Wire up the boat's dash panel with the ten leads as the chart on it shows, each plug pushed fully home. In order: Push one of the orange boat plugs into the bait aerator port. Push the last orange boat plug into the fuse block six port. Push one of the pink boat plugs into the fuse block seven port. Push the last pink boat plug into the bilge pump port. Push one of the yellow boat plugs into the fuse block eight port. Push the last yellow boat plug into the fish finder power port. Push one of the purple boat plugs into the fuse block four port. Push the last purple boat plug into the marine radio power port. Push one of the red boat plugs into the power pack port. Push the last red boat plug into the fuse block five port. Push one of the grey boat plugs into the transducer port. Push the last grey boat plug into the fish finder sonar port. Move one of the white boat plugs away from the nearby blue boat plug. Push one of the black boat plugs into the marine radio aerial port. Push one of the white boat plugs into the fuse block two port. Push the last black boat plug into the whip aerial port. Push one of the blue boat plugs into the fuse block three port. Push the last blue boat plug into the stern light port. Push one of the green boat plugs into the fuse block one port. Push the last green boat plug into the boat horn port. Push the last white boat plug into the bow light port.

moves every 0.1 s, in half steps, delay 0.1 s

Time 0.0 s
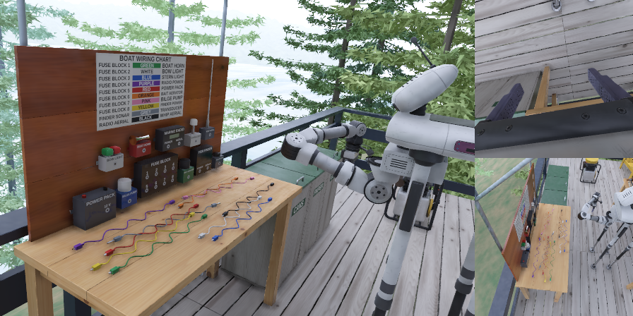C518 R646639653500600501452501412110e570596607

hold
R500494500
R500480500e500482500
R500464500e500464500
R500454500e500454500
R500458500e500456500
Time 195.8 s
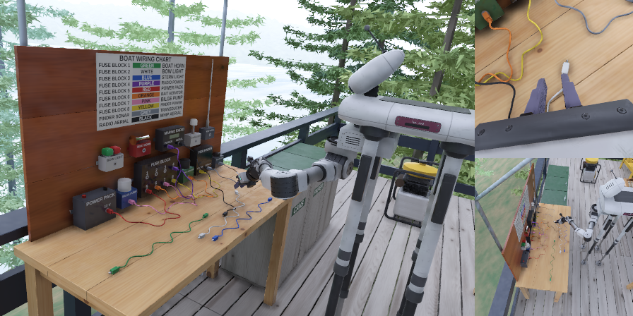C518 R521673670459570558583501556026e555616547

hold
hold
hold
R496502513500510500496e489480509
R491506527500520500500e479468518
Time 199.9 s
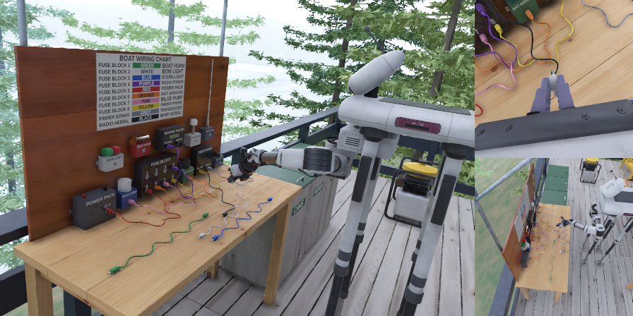C518 R508654641457570557581501559013e578587535

R415484421500480500500
R408486429500478500500
R401488437500478500500
R395490456500480500500
R389492479500480500500
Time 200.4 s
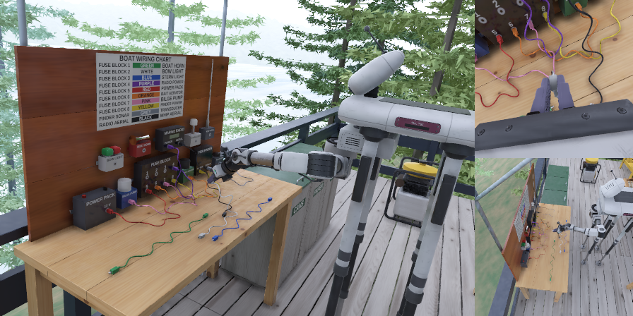C518 R482650621447570548567500574013e578591534

R387494508499478502500
R389496530499478502500
R392498544499478502500
R395502549499480502500
R397506554499488502500
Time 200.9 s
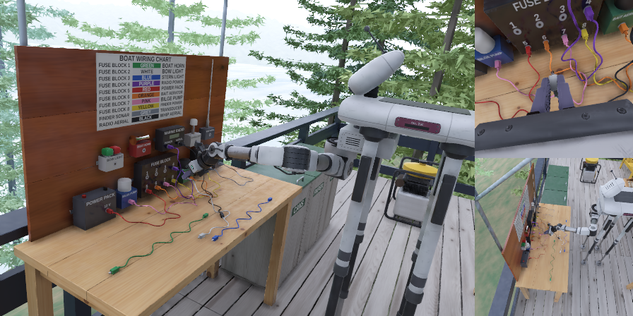C518 R456649626440570538554500584013e562591545

R401512555
R415520552
R432522545
R452520535
R471514524
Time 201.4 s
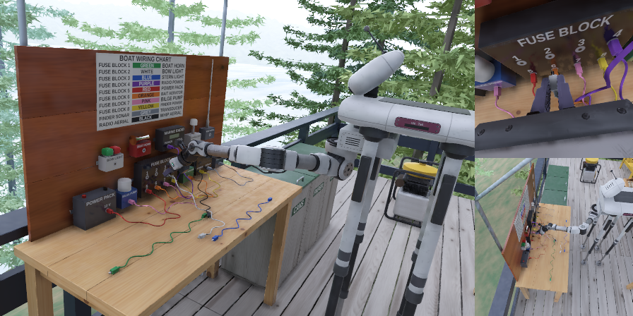C518 R434654638439570536551501586013e544598564

R485508512
R494502506500500500500
R499500502
hold
hold
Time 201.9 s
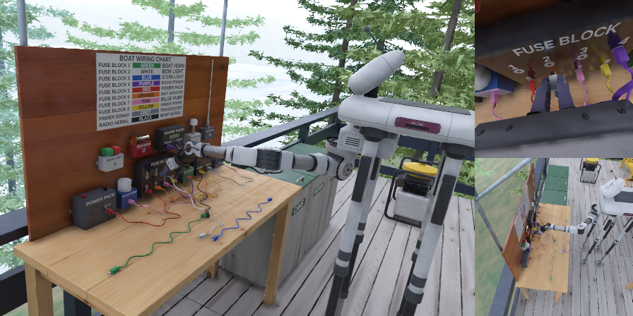C518 R431655640438570536551501586013e541601569

hold
R491504501
R482508504498498499500
R478506508
R482502509
R485500506
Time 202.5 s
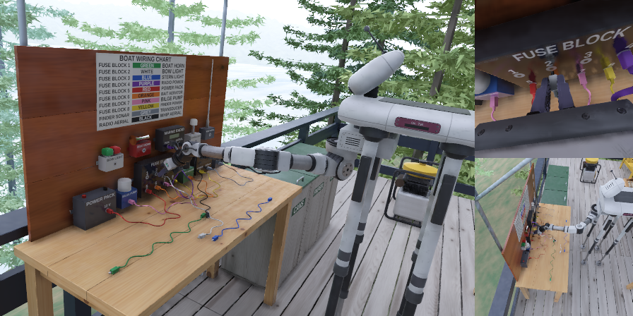C518 R428656641438571535550501587013e539602572

R487500506
R487500508
R484500509
R484502509
R479502512
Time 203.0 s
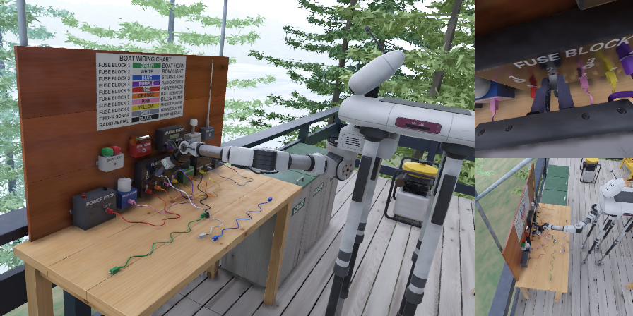C518 R426656642439572534550501586013e538603575

R479504512
R478504514
R477504513
hold
hold
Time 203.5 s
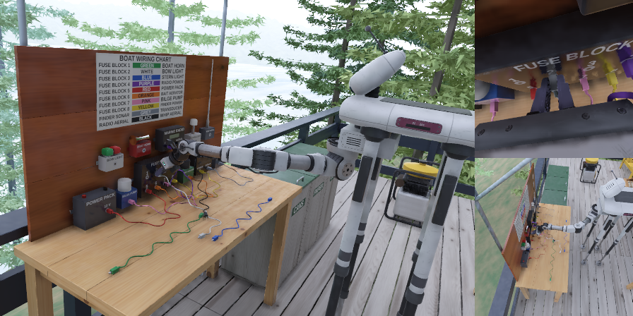C518 R425656643440572534550501586013e537604577

R484502509
R490502505
R497500501
R503498499
hold
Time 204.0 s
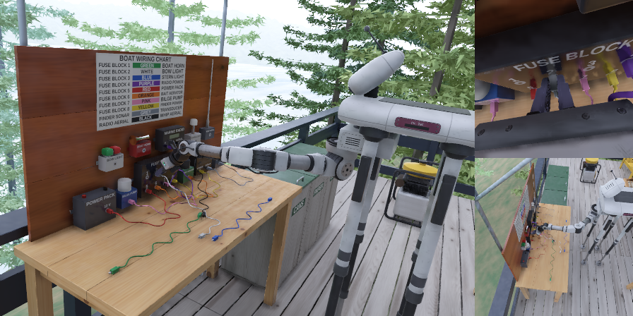C518 R425657643439571534550501586013e537604576

hold
hold
hold
R503498499500500500513
hold
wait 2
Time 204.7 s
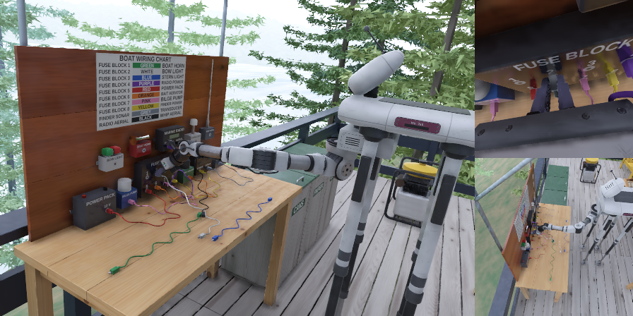C518 R425657643438571534550502587013e537604575

hold
hold
hold
R510492495
R523476489
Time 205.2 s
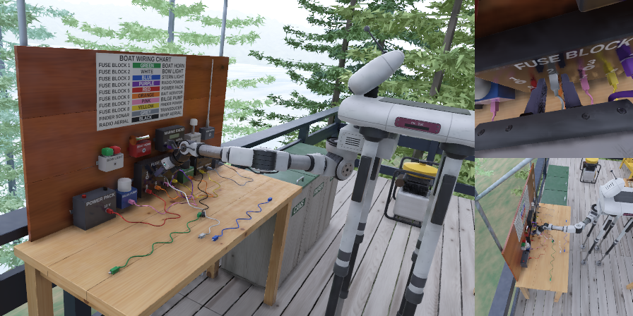C518 R426656642438571534550501587026e538603574

R529466482
R532464481
R532466481
R531464483
R530466481500492500500
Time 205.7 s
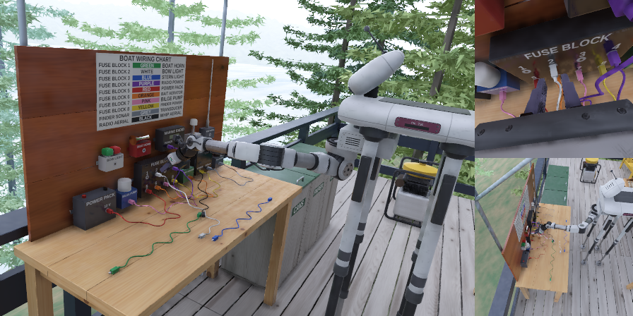C518 R433648638438571534550502587026e542597567

R529466478500480500500
R529468476500470500500
R531468477500466500500
R532470475500464500500e520464492
R530470472500462500500e512488489
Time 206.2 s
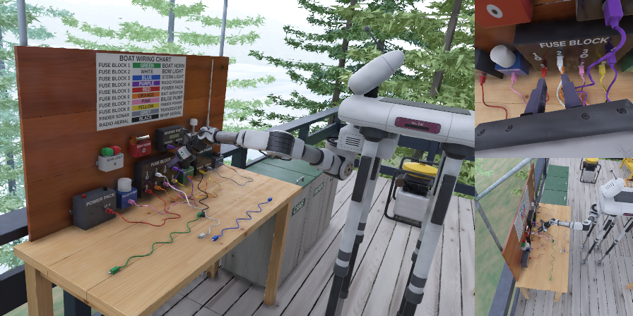C518 R441639632432570521530502595026e549584563

R532472473500460500500e510496489
R535474472500460500500e507498492
R539482473500462500500e503506491
R541494472500462500500e501514490
R541508472500462500500e496522494
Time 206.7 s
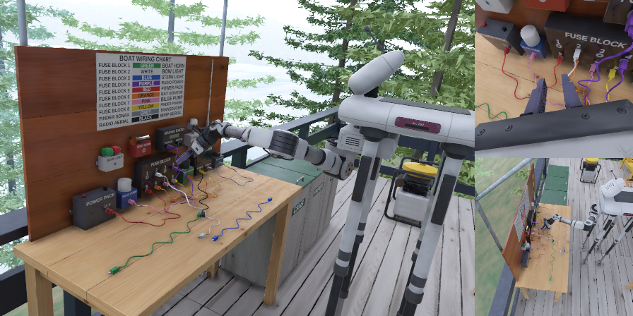C518 R451632625429570496496501600026e551582560

R542520476500462500500e492520499
R541526480500462500500
R540530482498462499500
R540532482498462499500
R541532484501462498500
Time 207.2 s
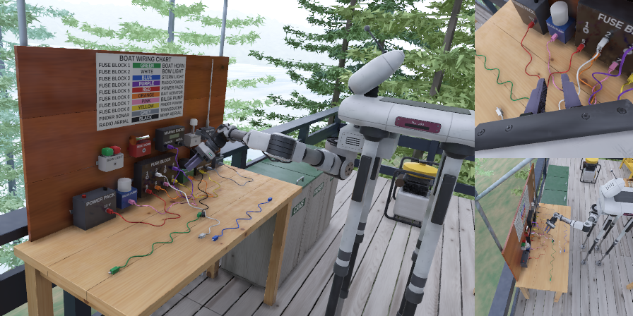C518 R461638619433569473463501593026e550586560

R539534484501462498500
R538536487500462500500
R535540489500462500500
R535540491500462500500e478510533
R532542494498462499500e477508537
